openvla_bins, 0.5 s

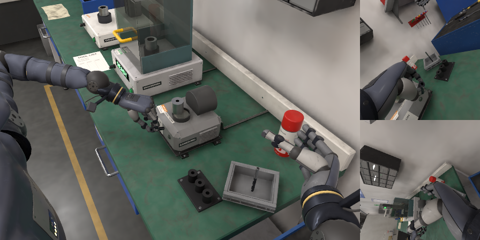R 199 25 558, -48 -64 60, 80 -3 60, 96, tips 15 -12 123, 21 106 124, 4 106 125, -13 107 122, -28 104 102. L -92 28 982, 38 77 52, -89 15 42, 3, tips 12 -35 124, 16 -61 125, 6 -45 63, -10 -43 56, -22 -42 51. Camera 834, 0 -75 -66

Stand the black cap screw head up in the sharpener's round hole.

128 128 128 128 128 128 255 128 128 128 128 128 128 128 128 128 128 128 128 128 128 128 139 92 122 76 90 97 0 128 128 128 128 128 128 128 128 128 128 128 128 128 128 128
